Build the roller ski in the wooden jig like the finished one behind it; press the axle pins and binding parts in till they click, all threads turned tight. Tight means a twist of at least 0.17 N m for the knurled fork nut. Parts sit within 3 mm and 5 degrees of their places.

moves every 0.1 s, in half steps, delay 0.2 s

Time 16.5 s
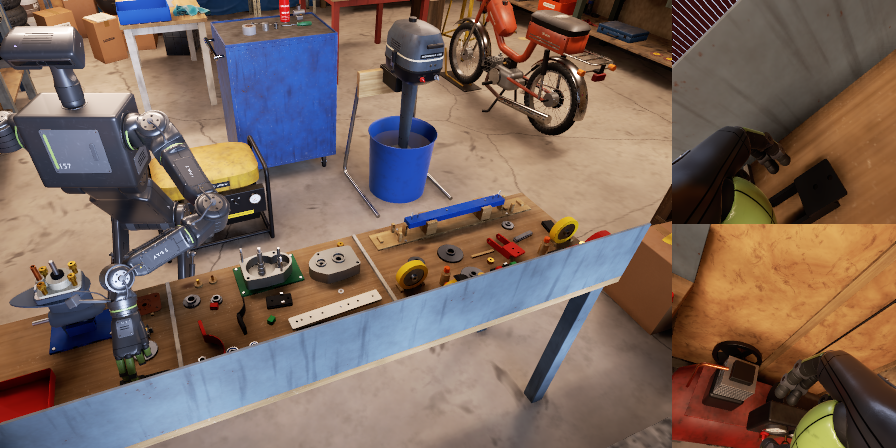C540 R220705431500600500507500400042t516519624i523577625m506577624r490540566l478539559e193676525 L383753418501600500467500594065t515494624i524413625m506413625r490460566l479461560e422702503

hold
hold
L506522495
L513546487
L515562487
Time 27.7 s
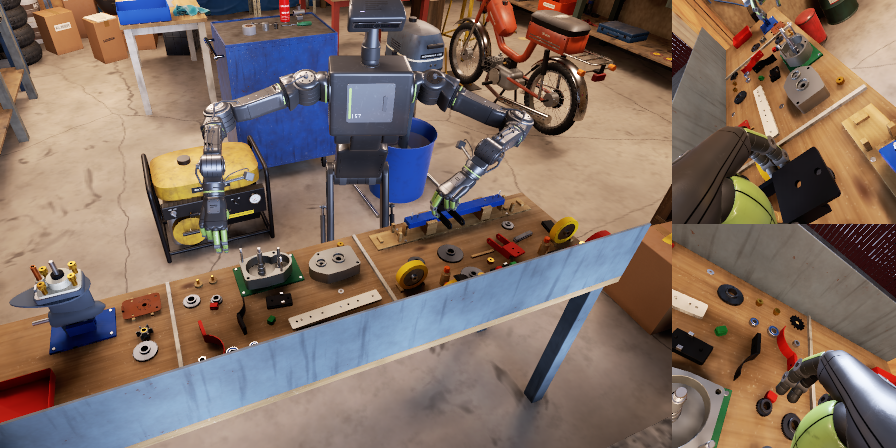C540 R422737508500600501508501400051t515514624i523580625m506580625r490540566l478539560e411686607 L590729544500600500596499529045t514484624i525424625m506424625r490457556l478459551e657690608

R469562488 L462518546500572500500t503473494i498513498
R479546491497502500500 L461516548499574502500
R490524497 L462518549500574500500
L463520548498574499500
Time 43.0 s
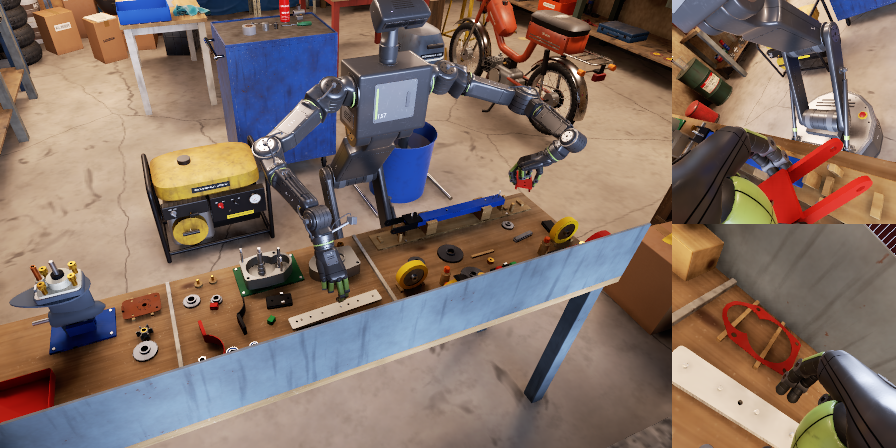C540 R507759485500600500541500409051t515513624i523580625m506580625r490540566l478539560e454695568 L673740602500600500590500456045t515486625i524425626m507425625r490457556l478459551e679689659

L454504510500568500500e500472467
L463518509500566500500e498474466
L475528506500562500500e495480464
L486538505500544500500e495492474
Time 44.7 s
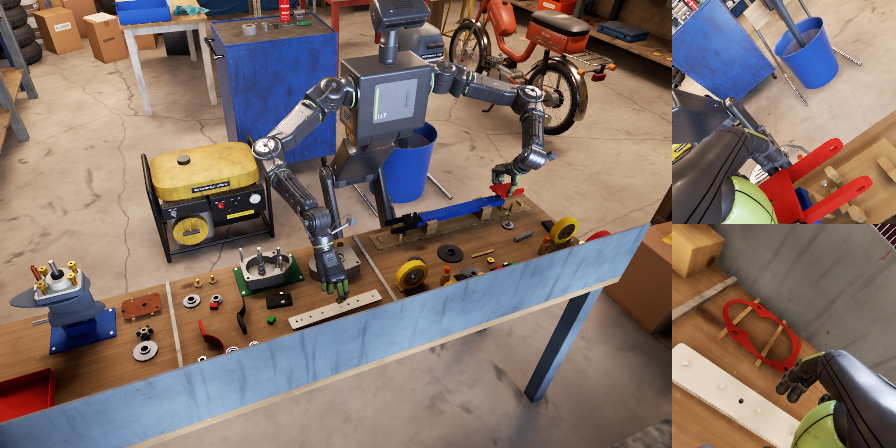C540 R507759485500600500541500409051t515513624i523580625m506580625r490540566l478539560e454695568 L661750605503600501536500407045t515486625i524425626m507425625r490457556l478459551e678684649

L499508502
L499508502
L499510502
L500510503
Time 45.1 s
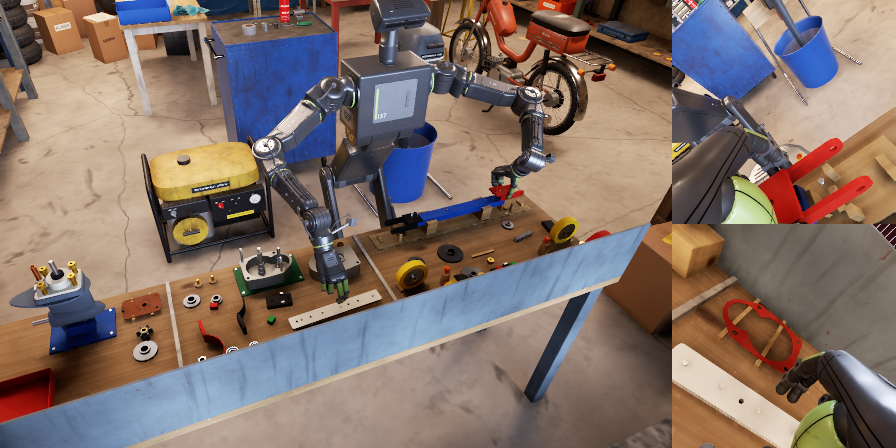C540 R507759485500600500541500409051t515513624i523580625m506580625r490540566l478539560e454695568 L661753604503600501536500407045t515486625i524425626m507425625r490457556l478459551e678685649

L500508503t501472494m499514496
L500508503
L499508502
L499508502
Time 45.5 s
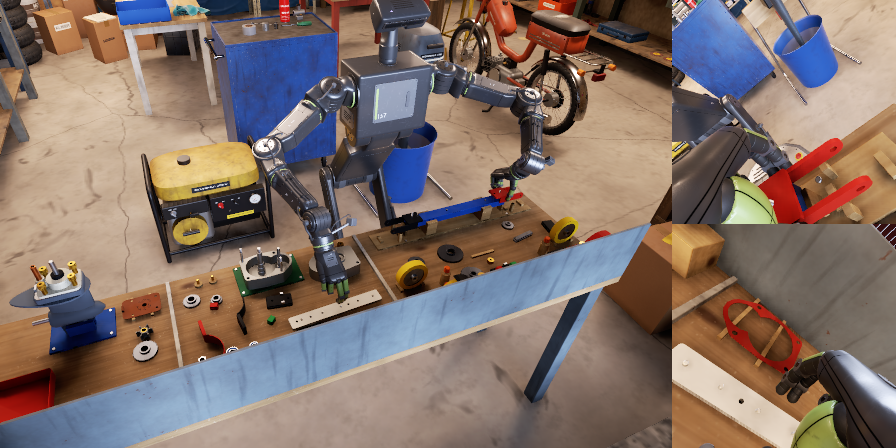C540 R507759485500600500541500409051t515513624i523580625m506580625r490540566l478539560e454695568 L662755605503600501536500407045t515486625i524425626m506425625r490457556l478459551e678686649

L499508502
L499508502
L499508502
L500510503
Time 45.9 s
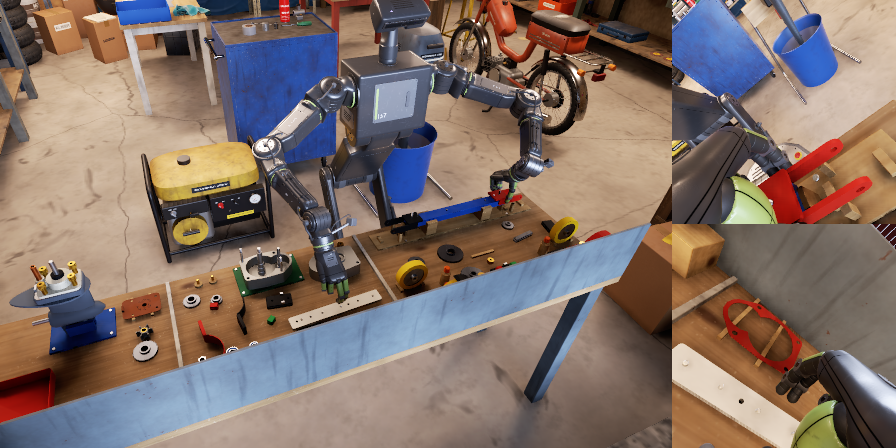C540 R507759485500600500541500409051t515513624i523580625m506580625r490540566l478539560e454695568 L661758605503600501536500407045t515486625i524425626m506425625r490457556l478459551e677687648

L500508503
L499504502
hold
hold
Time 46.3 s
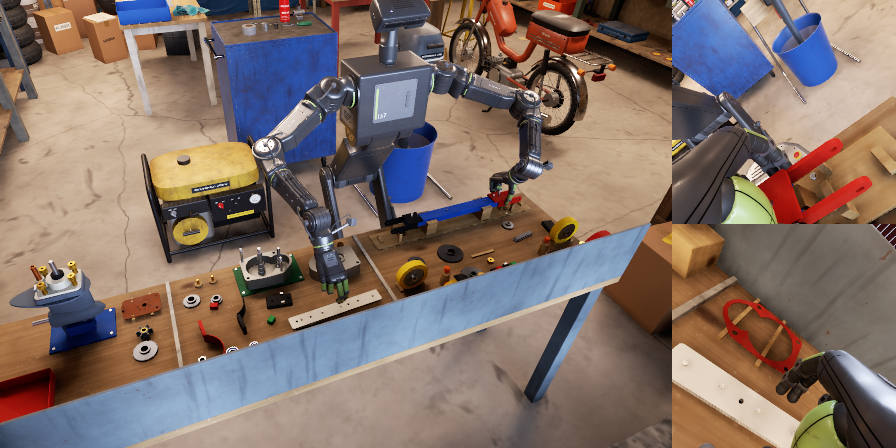C540 R507759485500600500541500409051t515513624i523580625m506580625r490540566l478539560e454695568 L661759605503600501536500407045t515486625i524425626m506425625r490457556l478459551e677688648

hold
Lt501481497i499509498m500509497
L499498502t500496500i500502500m500502500
L499496502t500502500i500498500m500499500
L499494502t500503500i500496500m500496500
L499478502t500505500i500492500m500493500r500500501l500500501
L500462503500498500500t500498500i500501500m500500499r500503510l501502508
L503452500500482500500t501487499i499508499m500507499r500502509l501502507
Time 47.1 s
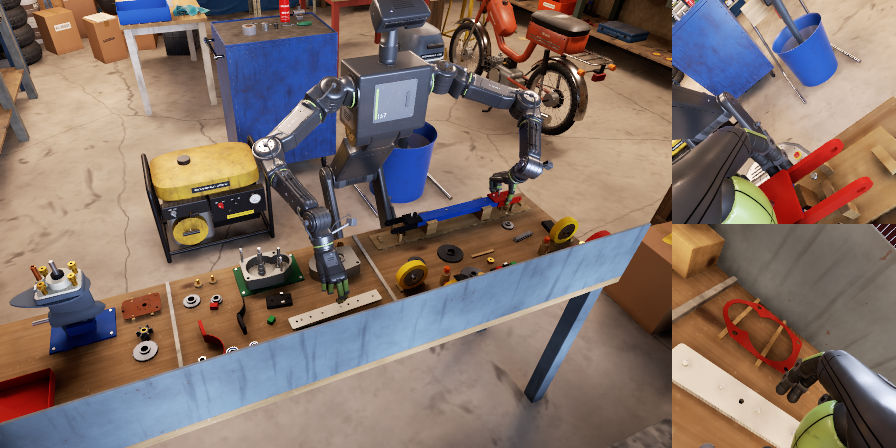C540 R507759485500600500541500409051t515513624i523580625m506580625r490540566l478539560e454695568 L661757604503600501536500407053t515489625i524421626m506421625r490457556l478459551e677687648

L506448495500462500500t501476496i499515498m500513497r500501504l501501503
L513454490500446500500t500494500i500503500m500503501r500500503l500500502
L521460483500436500500t500497500i500501500m500502500r500500501e506482515
L526468477499430502500t499508502i501495501m500496502r500500502
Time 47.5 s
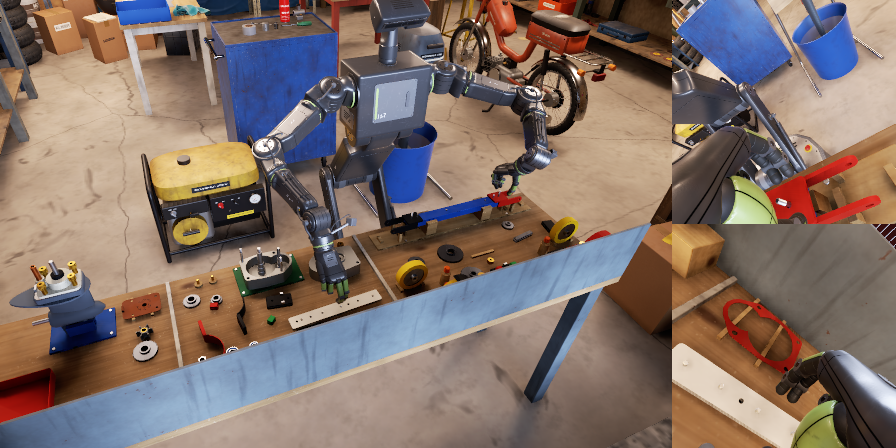C540 R507759485500600500541500409051t515513624i523580625m506580625r490540566l478539560e454695568 L663747603503600501558500418027t516473623i523431625m506430624r490459564l479460557e679684651

L531474473498430499500r500500501
L533482470498432499500
L533486470498432499500t500501500
L534488468497430500500
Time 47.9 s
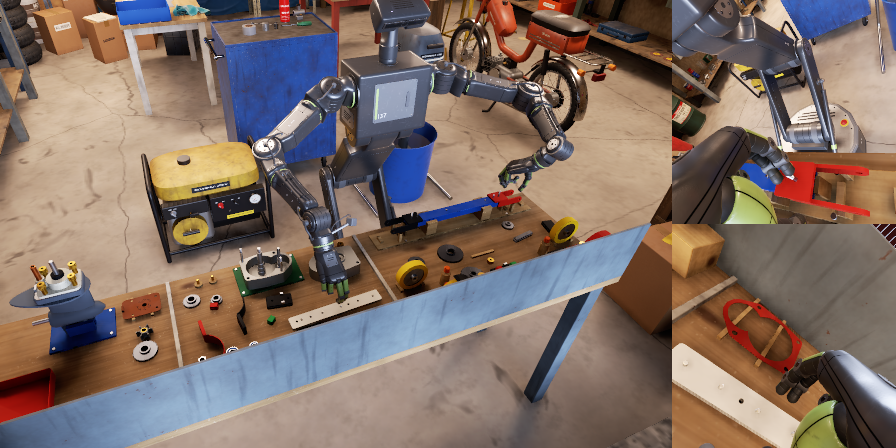C540 R507759485500600500541500409051t515513624i523580625m506580625r490540566l478539560e454695568 L669742597502600502591499458039t515480625i524426625m506426626r490460566l478461559e680682654

L536490470497430500500e505490514
L536490470498430499500e505490514
L534490468498432499500
L533492470498432499500
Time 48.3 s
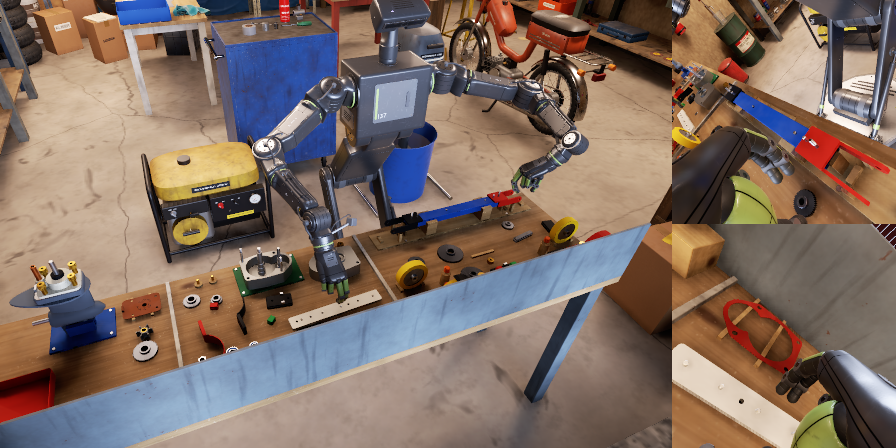C540 R507759485500600500541500409051t515513624i523580625m506580625r490540566l478539560e454695568 L677740590502600502600498510039t515480625i524426626m506426626r490460566l478461559e681681658

L534490468498430499500
L533490470498430499500
L533490470498432499500
L533490470498432499500
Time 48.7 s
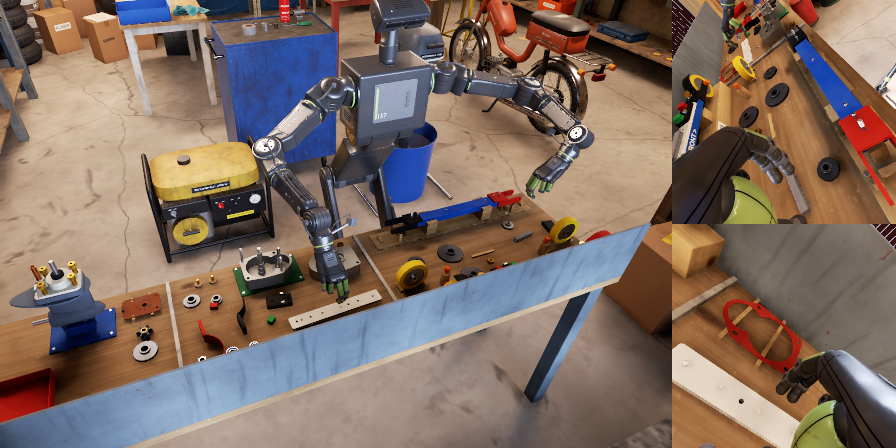C540 R507759485500600500541500409051t515513624i523580625m506580625r490540566l478539560e454695568 L684739583501600502581498558039t515480625i524426626m506426626r490460566l478461559e681680663

L532490469497432500500
L533490470497430500500e503484512
Re500496500 L533490470500430500500
L533490467500430500500
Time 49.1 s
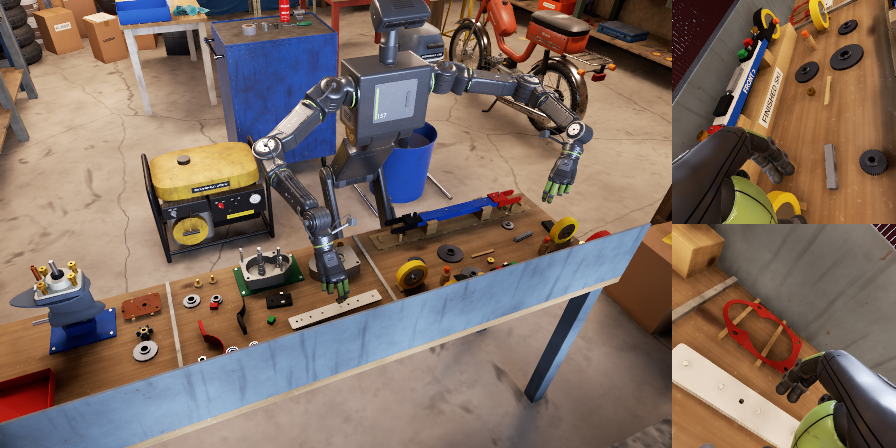C540 R507759485500600500541500409051t515513624i523580625m506580625r490540566l478539560e454695568 L692737576501600502542498591039t515480625i524426626m506426626r490460566l478461559e682679666

L532494469498430499500
L529500472498430499500
L525504474498434499500
L517516481498450499500
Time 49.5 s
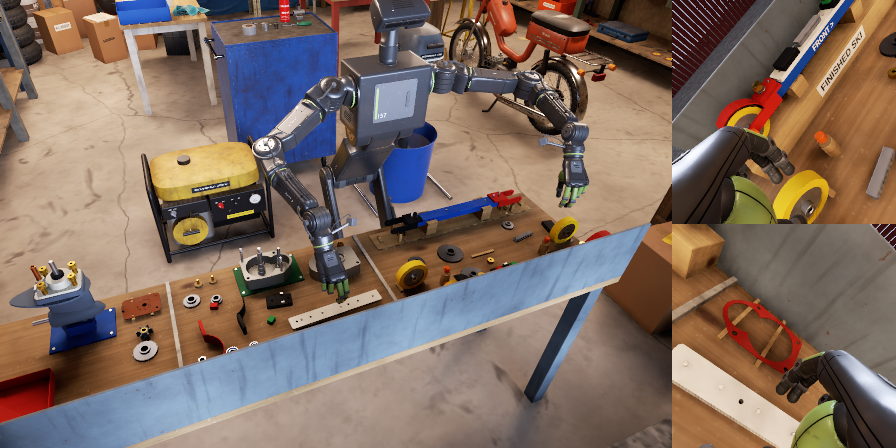C540 R507759485500600500541500409051t515513624i523580625m506580625r490540566l478539560e454694568 L699736569501600501491499600039t515480625i524426626m506426626r490460566l478461559e682676665

L511526489500468500500
L505522496500484500500
hold
hold
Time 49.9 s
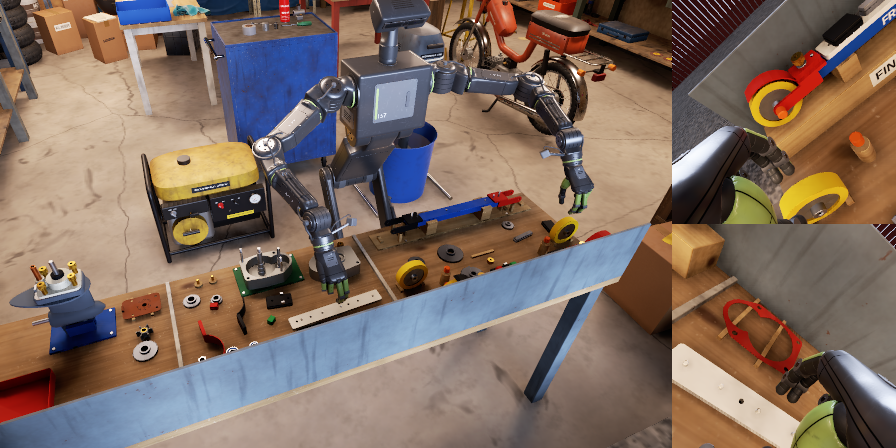C540 R507759485500600500541500409051t515513624i523580625m506580625r490540566l478539560e454694568 L702741565501600501465499594039t515480625i524426626m506426626r490460566l478461559e681677662

hold
hold
hold
R500516490
R500534480497500500500
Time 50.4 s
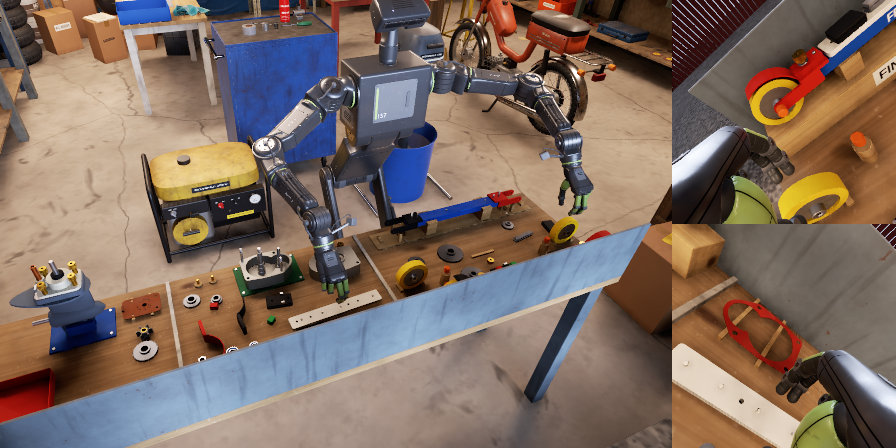C540 R507759485500600500541500409051t515513624i523580625m506580625r490540566l478539560e454694568 L702741566501600501465500594039t515480625i524426626m506426626r490460566l478461559e681677662

R500544480
R499546484
R500538490
R500528497
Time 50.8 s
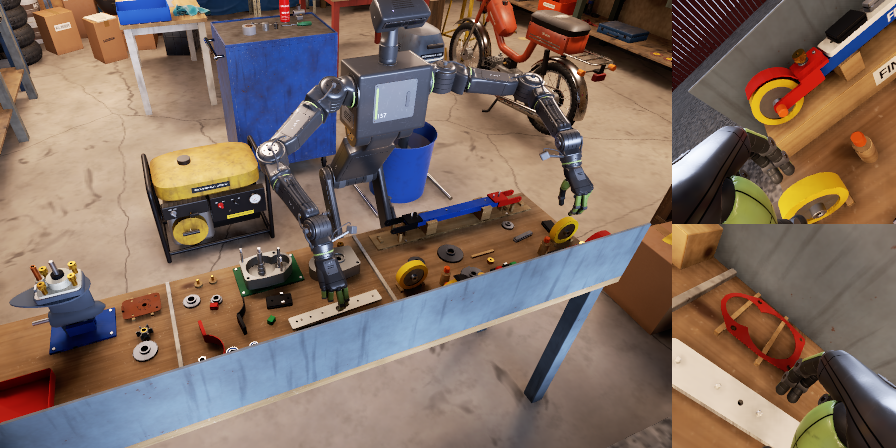C540 R507766481500600499541499409051t515513624i523580625m506580625r490540566l478539560e459699566 L702741565501600501465499594039t515480625i524426626m506426626r490460566l478461559e681677662

R499512502
hold
R499498502
hold
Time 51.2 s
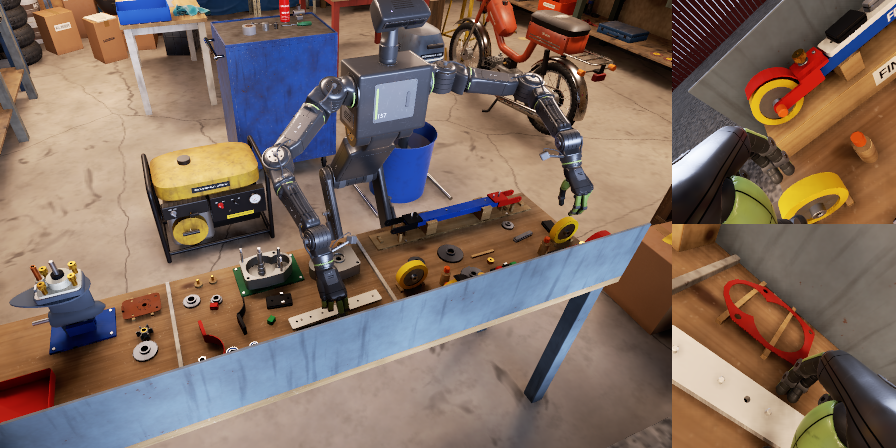C540 R507772480500600499541499409051t515513624i523580625m506580625r490540566l478539560e461701566 L702741566501600501465499594039t515480625i524426626m506426626r490460566l478461559e681677662

hold
R499500502
hold
Ri501500500
Rt500506500i501495500m500496500
R500500503
Ri500495500m500496500
Rt500505500i499495500m500496500
R499502502i499494500m500496500
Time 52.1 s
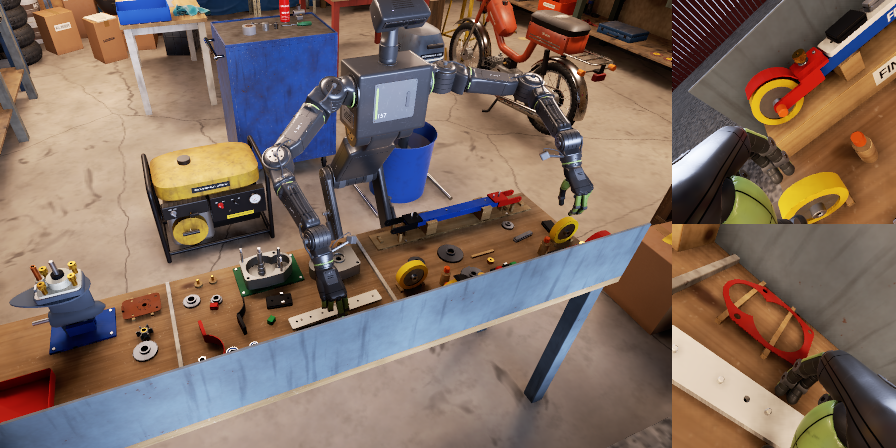C540 R507772480500600499541499409045t514516624i524576626m506577625r490540566l478539560e461701566 L702741566501600501465499594039t515480625i524426626m506426626r490460566l478461559e681677662

Rt501504500m500496500
Rt501505500i500494500m500496500
R499500502t501501500i500499500m500501500
Rt501508499i500496499m500498499r500500499l501500499
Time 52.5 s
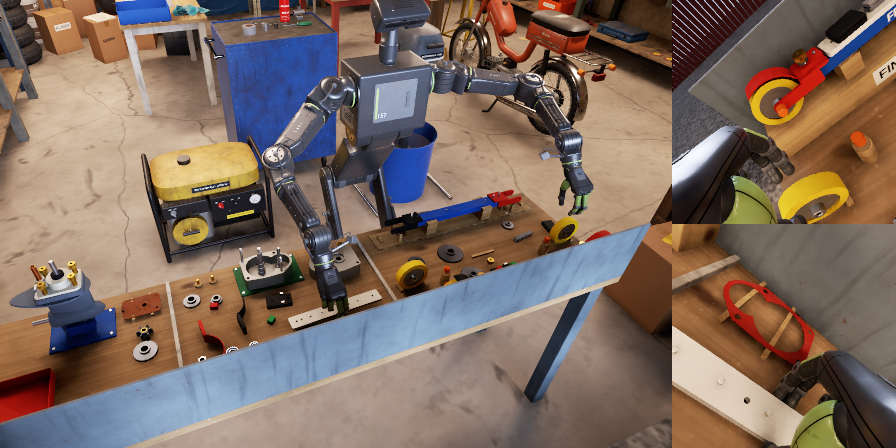C540 R507772480500600499541499409039t515518625i524572626m506572625r490540566l478539560e461701566 L702741566501600501465499594039t515480625i524426626m506426626r490460566l478461559e681677662

Rt501516497i499492498m500494498r500500497l501500497
Rt502522495i499489497m500491497
Rm500492498r500500497
Ri499489498m500491498r500500497l501500497
R499500502
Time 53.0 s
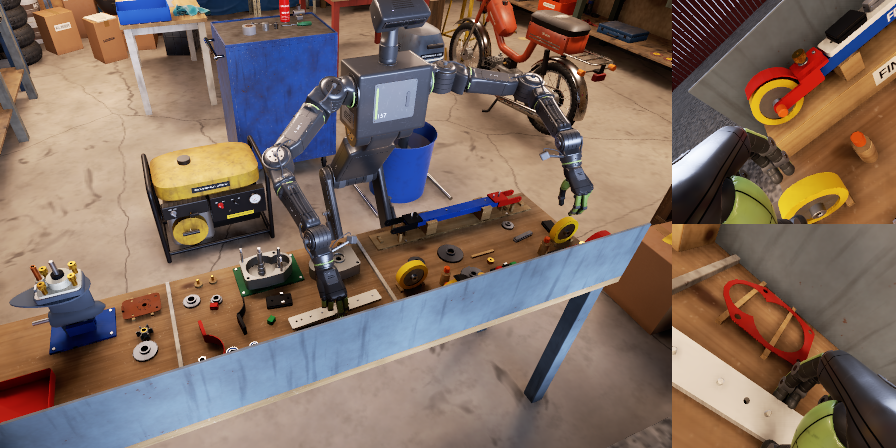C540 R507772480500600499541499409037t515519624i524571625m506572624r490540563l479539557e461701566 L702741566501600501465499594039t515480625i524426626m506426626r490460566l478461559e681677662

Rr500500497
Rt502521495r500500497l500500498
hold
R499498502r500501497l500500498
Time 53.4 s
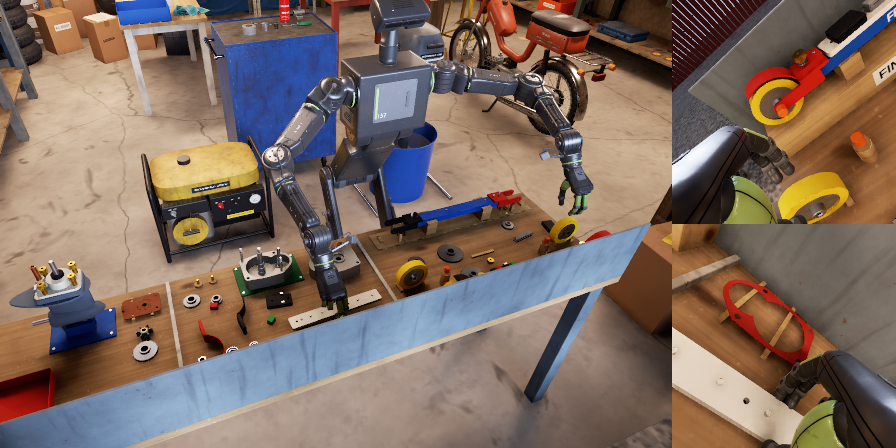C540 R507772480500600499541499409037t515519624i524571626m506571625r490540560l479539554e461701566 L702741566501600501465499594039t515480625i524426626m506426626r490460566l478461559e681677662

R499490502
R499478502
R499458502i499488497r500501499l500501499
R499444502
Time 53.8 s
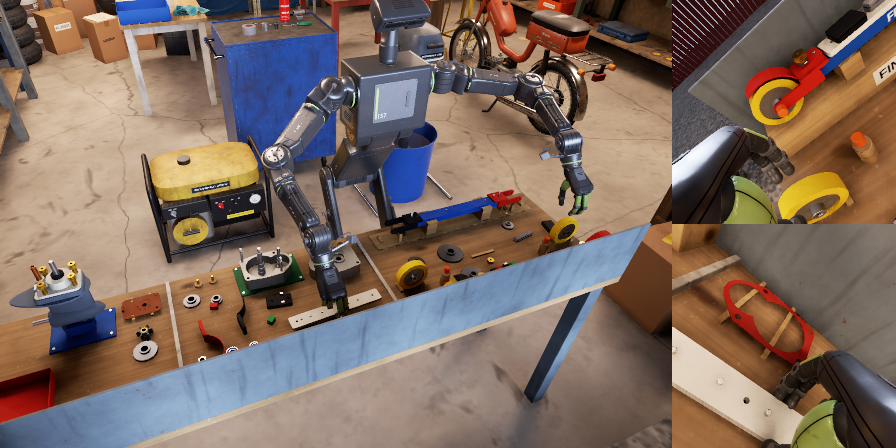C540 R507770480500600499541499409037t515520624i524571626m507572625r490540557l479539552e460700566 L702741565501600501465499594039t515480625i524426626m506426626r490460566l478461559e681677662

R499440502
R499448502r499501499l500501499
R502468501
L499498502
